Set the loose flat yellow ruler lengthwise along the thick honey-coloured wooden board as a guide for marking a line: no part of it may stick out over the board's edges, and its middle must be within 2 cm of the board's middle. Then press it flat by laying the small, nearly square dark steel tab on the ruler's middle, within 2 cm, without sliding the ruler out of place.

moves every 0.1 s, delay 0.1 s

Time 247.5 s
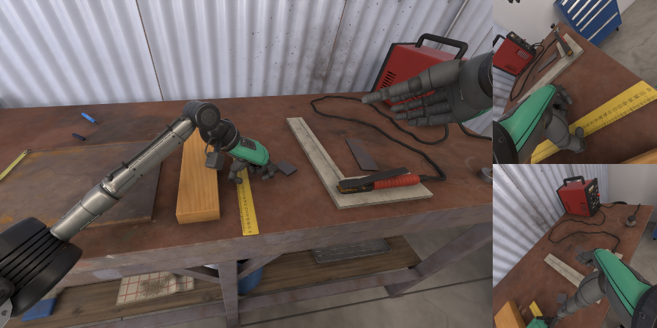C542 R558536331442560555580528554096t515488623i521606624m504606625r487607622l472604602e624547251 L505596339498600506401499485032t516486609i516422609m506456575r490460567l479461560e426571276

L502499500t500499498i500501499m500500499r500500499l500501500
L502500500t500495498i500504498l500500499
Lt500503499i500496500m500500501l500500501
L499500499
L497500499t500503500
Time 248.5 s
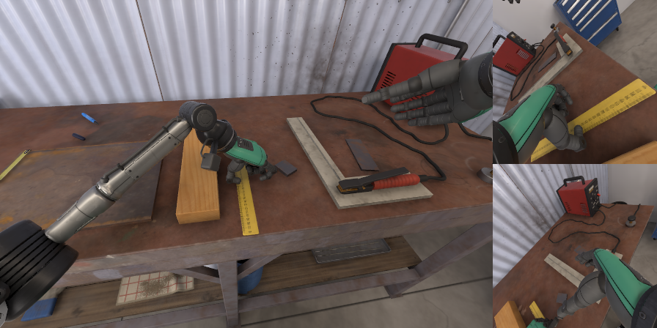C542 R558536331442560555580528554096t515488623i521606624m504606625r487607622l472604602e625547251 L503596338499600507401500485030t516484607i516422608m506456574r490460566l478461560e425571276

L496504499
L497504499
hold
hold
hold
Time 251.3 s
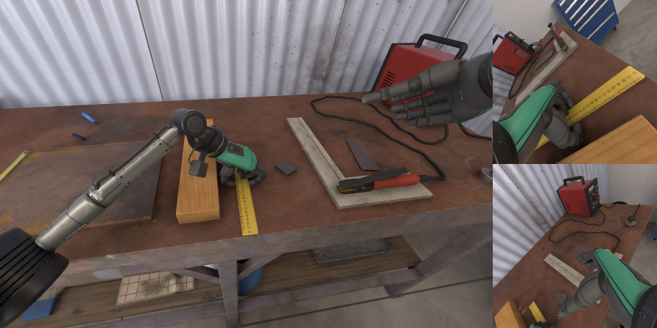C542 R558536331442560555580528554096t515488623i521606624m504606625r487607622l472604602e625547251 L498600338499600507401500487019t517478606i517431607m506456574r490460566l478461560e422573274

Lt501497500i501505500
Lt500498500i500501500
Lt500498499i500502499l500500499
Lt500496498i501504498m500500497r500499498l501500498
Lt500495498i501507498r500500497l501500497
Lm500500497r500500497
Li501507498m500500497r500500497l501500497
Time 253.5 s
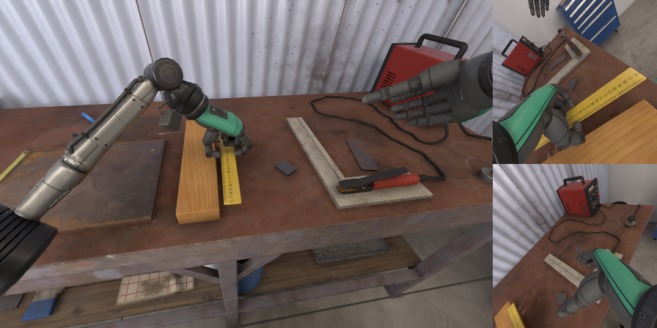C542 R558536331442560555580528554096t515488623i521606624m504606625r487607622l472604602e624547251 L487580345499600507401500487018t517476607i517432608m506455562r490457556l478458551e420564278

L458510518
L466515514499499500500
L475516509
L485513505
L493509502501500500500
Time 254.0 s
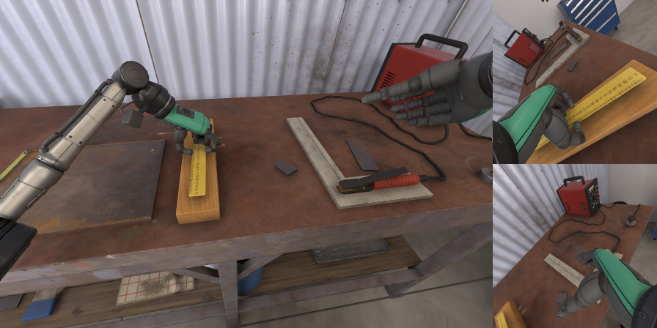C542 R558536331442560555580528554096t515488623i521606624m504606625r487607622l472604602e625547251 L469586352499600506401500486018t517476607i517432608m506455562r490457556l478458551e415563276

L498505501
hold
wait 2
L500500500
L500502501
L501503501500499500500
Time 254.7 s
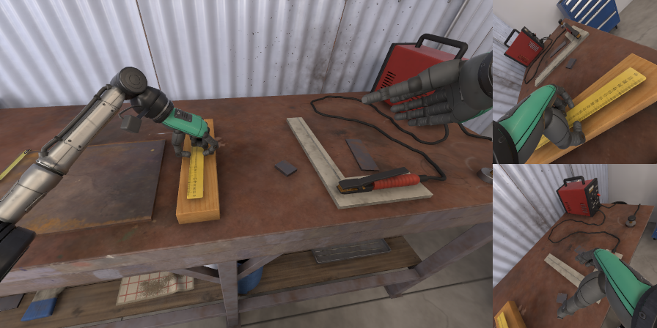C542 R558536331442560555580528554096t515488623i521606624m504606625r487607622l472604602e625547251 L468588353499600507401500486018t517476607i517432608m506455562r490457555l478458551e414564276

L501504502500498501500
L500504502
L500504501500499500500
L500504500
L500504500
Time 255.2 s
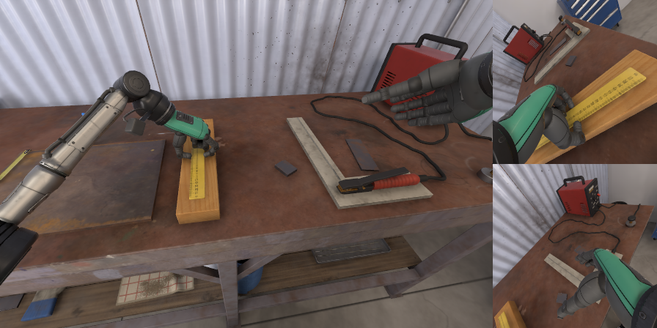C542 R558536331442560555580528554096t515488623i521606624m504606625r487607622l472604602e625547251 L468590354498600506401499484018t517476607i517432608m506455562r490457556l478458551e415564276

L500499500
hold
hold
hold
hold
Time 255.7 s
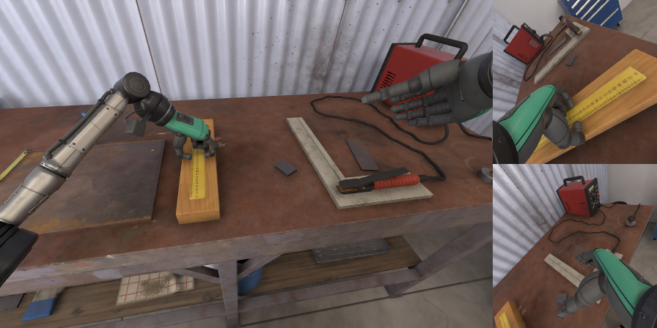C542 R558536331442560555580528554096t515488623i521606624m504606625r487607622l472604602e625547251 L469590354499600506401500484018t517476607i517432608m506455562r490457556l478458551e415564275

hold
Lt500496498i501505498
L500499500t500499499i500502499
L500498499t500501500i500499500
L500497499t500502500
L501495500t500503500i500498500
L503491500t499506500i499493500m500501504r500502504l501502502
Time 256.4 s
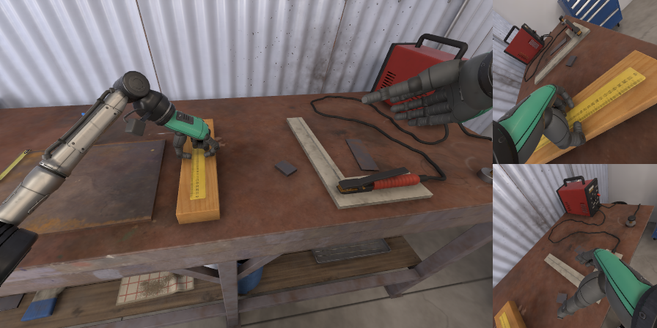C542 R558536331442560555580528554096t515488623i521606624m504606625r487607622l472604602e625547251 L469589353499600507401500484020t517477607i517431608m506455562r490457556l478458551e415564275

L510484500501499500500t499507501i499491500m500501506l500501502
L519479499502497500500m500500507r500502507l500501504
L533479499504493501500m500500506l500501503
L545483498506489502500m500500505r500500503l501502504
L556490498508486503500t500500499m500501504r500500502l501501503
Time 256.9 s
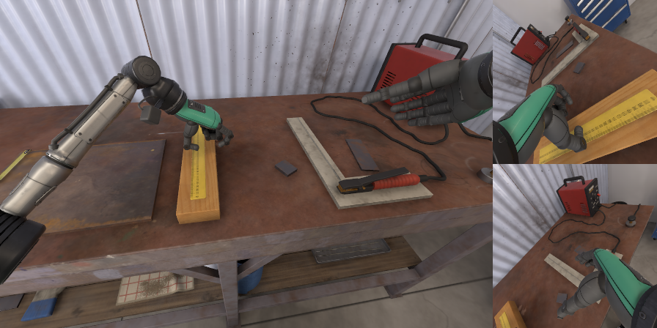C542 R558536331442560555580528554096t515488623i521606624m504606625r487607622l472604602e625547251 L482580354496599512403499474031t516485608i516422608m506456572r490459563l478460556e419562278

L561496498509484503500r500500502l501501503
L564503498510483503500m500500501r500500502
L564509498510482504500r500500502l500500502
L562516498510483505500
L558521499509485505500
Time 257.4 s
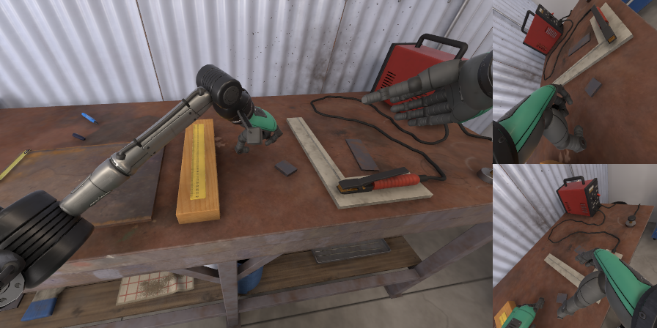C542 R558536331442560555580528553096t515488623i521606624m504606625r487607622l472604602e625547251 L513582353483595525415499447031t516484607i516422608m506457574r490459566l478461559e436563283

L546526499506490503500e533495505
L533528499503494502500e520490505
L517524500502497501500e509492503
L507517500e503497501
L501509500e499499500
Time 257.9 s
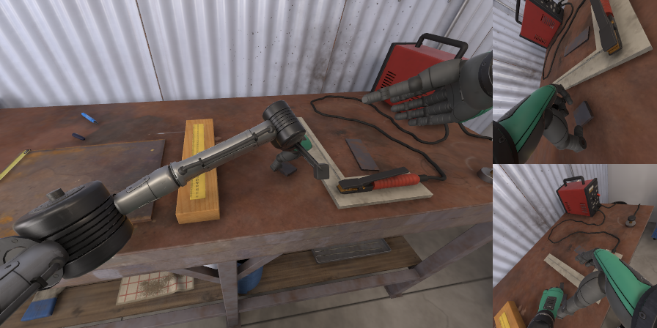C542 R558536331442560555580528553096t515488623i521606624m504606625r487607622l472604602e624547251 L528593353477593529422500438031t516484607i516422608m506457574r490459566l478461560e446560284

hold
hold
hold
L500501501
L500503501e500497501
L500505501e499495502
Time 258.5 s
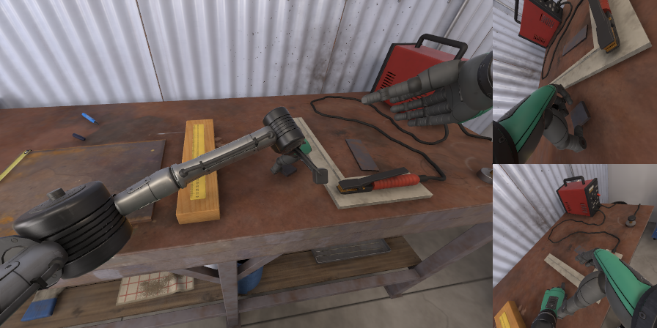C542 R558537331442560555580528554096t515488623i521606624m504606625r487607622l472604602e625547251 L529595354477593529421500438031t516484607i516422608m506457574r490459566l478461560e446560285

L500505502e498494503
L500505501e499495502
L500505500499499500500e499495502
L500504500e498495501
L500506499e498496501
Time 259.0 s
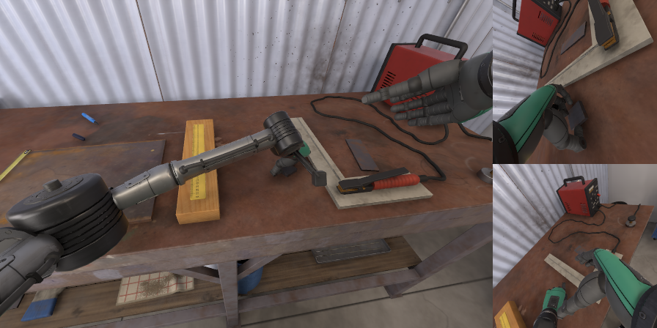C542 R558536331442560555580528554096t515488623i521606624m504606625r487607622l472604602e625547251 L529598354477593528422500437031t516484607i516422608m506457574r490459566l478461560e445557286

L500505500e498495501
L500505500e498496501
L500499500e500502499
hold
L500500500
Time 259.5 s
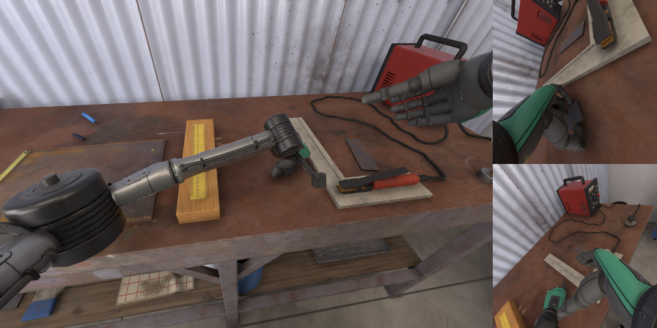C542 R558536331442560555580528554096t515488623i521606624m504606625r487607622l472604602e625547251 L529599354477593528422500437030t516484607i516422608m506457574r490459566l478461560e445556286

hold
hold
hold
Lt500496500i500504500
Lt500495500i500505500
hold
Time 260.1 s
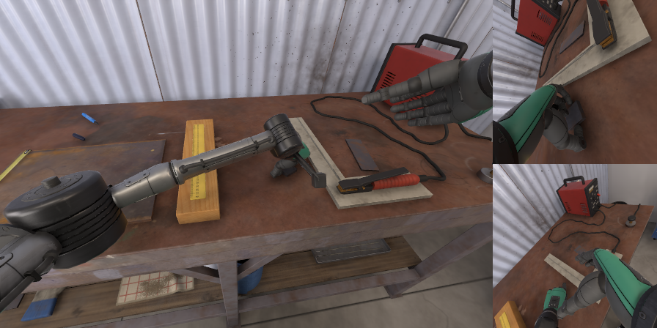C542 R558536331442560555580528554096t515488623i521606624m504606625r487607622l472604602e625547251 L529599354477593528422500437028t516483607i516423608m506457574r490459566l478461560e445556286

Lt501496500i501505500
Lt501502500i501505500
Lt500502499i500501499
Lt500497499i500503499m500500499r500500499l501500499
Lt500492498i501506498m500500497r500500497l501500497
Lt500491498i501508497
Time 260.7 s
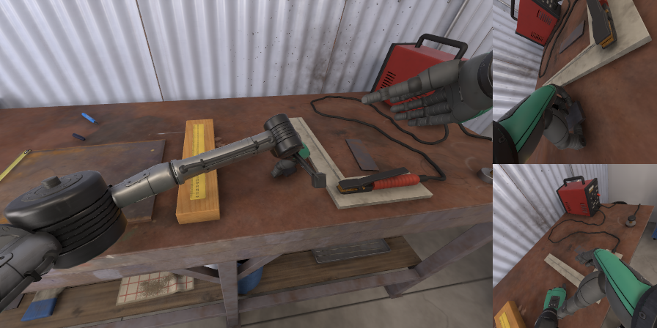C542 R558536331442560555580528554096t515488623i521606624m504606625r487607622l472604602e625547251 L528599354477593528422500437022t516480606i517429607m506456573r490459565l479461559e445556286

Lt501493498m500500497r500500497l501500497
L500497500t501494499i501506499m500500497r500500497l501499497
L500493500t501496499i501505499m500500497e498494502
L499487500t500496499m500500497r500500497l500500498e495487503
L495480499m500500497l500500498e492483504
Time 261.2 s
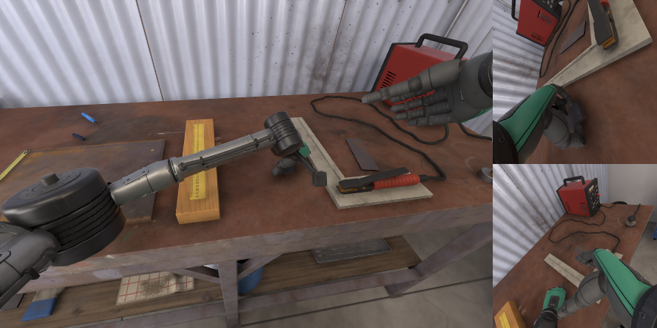C542 R558536331442560555580528554096t515488623i521606624m504606625r487607622l472604602e625547251 L528596354477593528422500437022t517479607i517429608m506456568r490460561l479460554e444554287

L489473500500502500500m500500497r500499497e487484503
L479470501500504500500t500495498i501506498m500500497l500499498e478487502
L468469502500507500500t500494498i501507498m500499498r500499498e468489499
L457472503500510499500t500493498i501508497m500499498r500499498l500499499e459491496
L451478503500513499500t500492498i501509497l500499499e455499491
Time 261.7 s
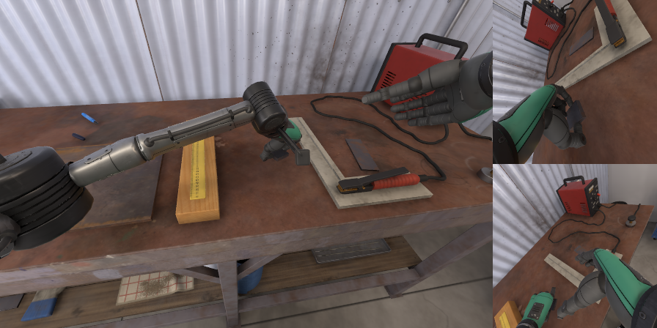C542 R558536331442560555580528554096t515488623i521606624m504606625r487607622l472604602e624547251 L518584355479593530418500443022t517479607i517429608m506456564r490459557l479459552e436548287

L447486503500514500500t500491497i501510496r500499499e456506487
L445491503500515500500r500499499e458506484
L444496504500516500500
L445500504500516500500
L445506504500515500500
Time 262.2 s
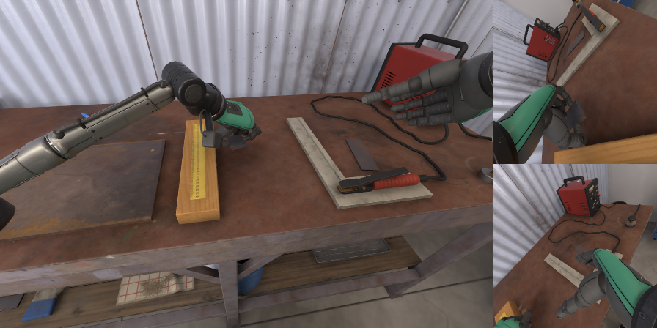C542 R558536331442560555580528554096t515488623i521606624m504606625r487607622l472604602e625547251 L491578356488593535406500467022t517479607i517429608m506455563r490457556l478459551e413549280

L448509504500513500500
L456513503500510500500
L468514502500507500500
L481513501
L492510500
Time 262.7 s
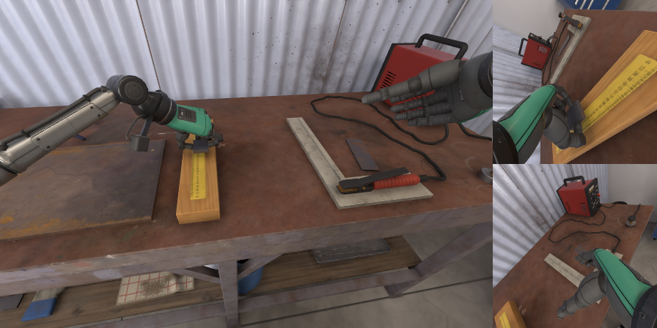C542 R558536331442560555580528554096t515488623i521606624m504606625r487607622l472604602e625547251 L469584358495593537401501485022t517479607i517429608m506455563r490457556l478459551e402553272

L497505500
hold
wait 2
L500501499
L500503499500499500500
L499504498500498501500
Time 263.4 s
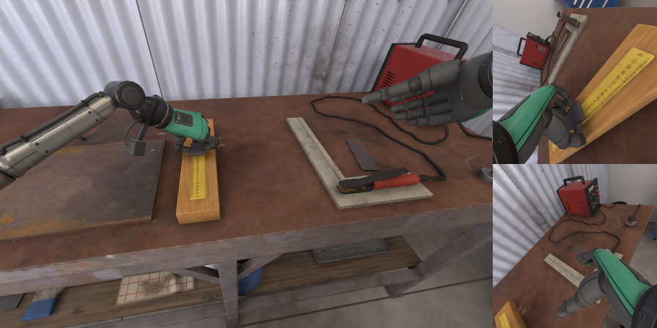C542 R558536331442560555580528554096t515488623i521606624m504606625r487607622l472604602e625547251 L468587358495593537401500485022t517479607i517429608m506455563r490457556l478459551e401555271

L499504498
L499504498500499500500
L500504498e498498499
L500504499
L500499500e501502500
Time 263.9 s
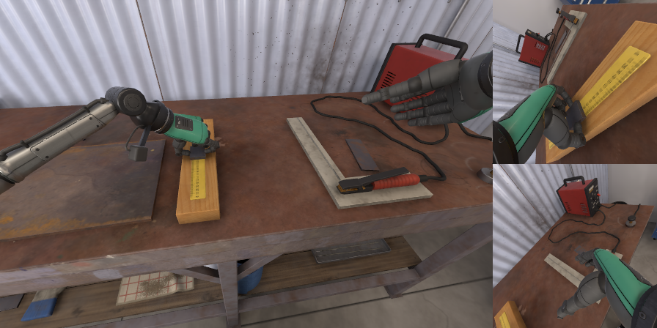C542 R558536331442560555580528554096t515488623i521606624m504606625r487607622l472604602e625547251 L468589357494593537401500483022t517479607i517429608m506455563r490457556l478459551e400555270

hold
hold
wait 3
Lt500494499i501506498
L500498499t500499500i500501500
Lt500501500i500499500
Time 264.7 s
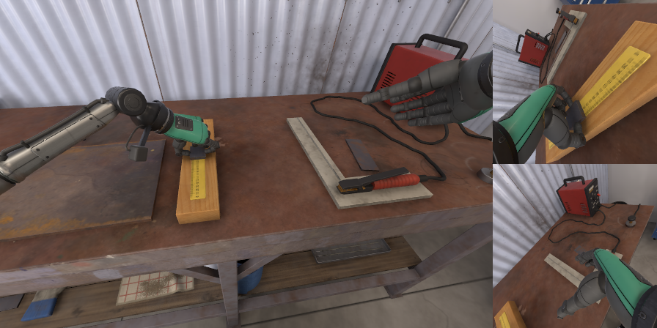C542 R558536331442560555580528554096t515488623i521606624m504606625r487607622l472604602e625547251 L468589357494593536401500483022t517479607i517429608m506455563r490457556l478459551e400556270

L500497500t500502500i500498500
L500494500t499503500i500498500
L500490499t499503500i500498500
L499482496t499505501i499494501m500501503r500501502l500501501
L498473493i499495501m500501507r500501504l500501503
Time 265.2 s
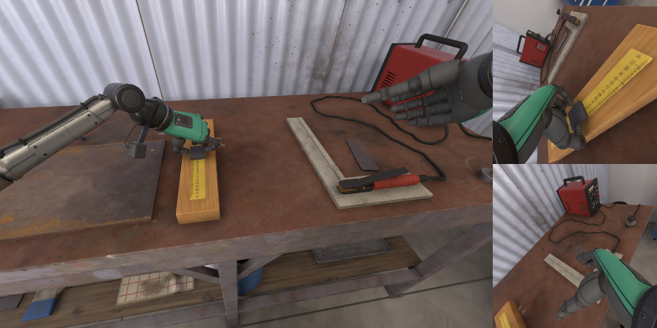C542 R558536331442560555580528554096t515488623i521606624m504606625r487607622l472604602e625547251 L468587357494593537401500483027t516482607i517426608m506455563r490457556l478459551e400555270

L497464485m500502507r500503505l501503504
L497459477m500500506r500501506l501501505
L495461466m500500504
L493467458m500499503r500499503l500500502
L493477457r500500502l500500502e478489479
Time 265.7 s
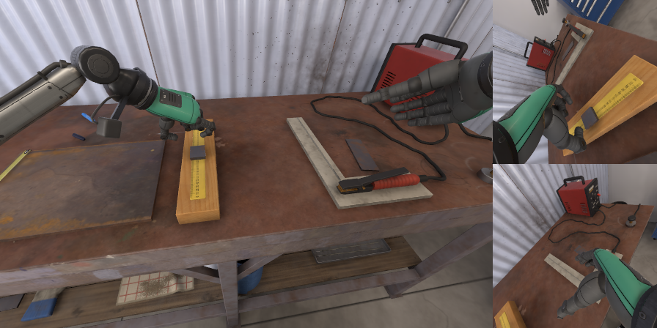C542 R558537331442560555580528554096t515488623i521606624m504606625r487607622l472604602e624547251 L466567345494593537402500483032t516486608i516421609m506457572r490459564l479461557e392548264

L494486461m500500501r500500502
L495493471m500500501l500500502
L497498482
L499499491
L500500497
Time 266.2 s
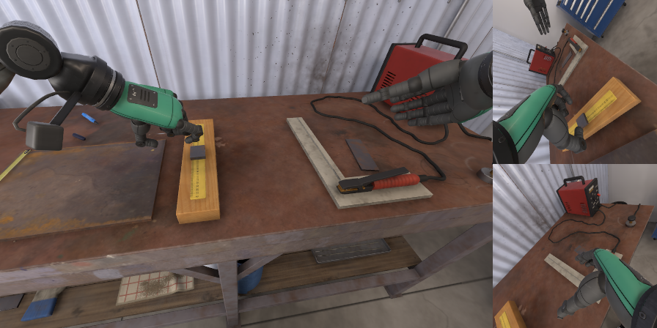C542 R558536331442560555580528554096t515488623i521606624m504606625r487607622l472604602e625547251 L463561330494593537402500483033t516486608i516421609m506456574r490459566l478461559e385546257

L500500500499500501500
hold
hold
hold
hold
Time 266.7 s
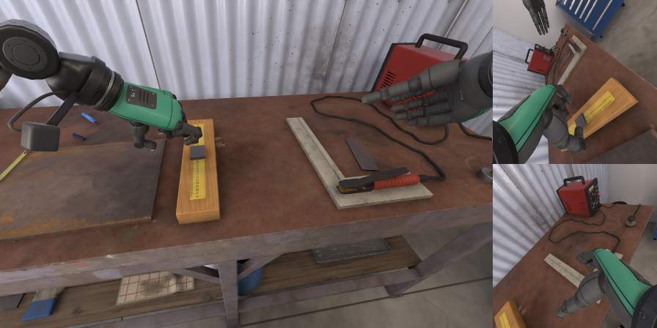C542 R558536331442560555580528554096t515488623i521606624m504606625r487607622l472604602e625547251 L463561330493593536402499483033t516486608i516421609m506456574r490459566l478461559e386546257

hold
hold
hold
hold
hold
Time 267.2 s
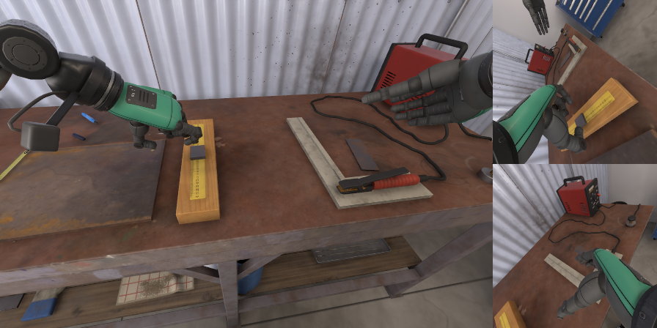C542 R558536331442560555580528554096t515488623i521606624m504606625r487607622l472604602e625547251 L463561330493593536402499483033t516486608i516421609m506456574r490459566l478461559e386546257

hold
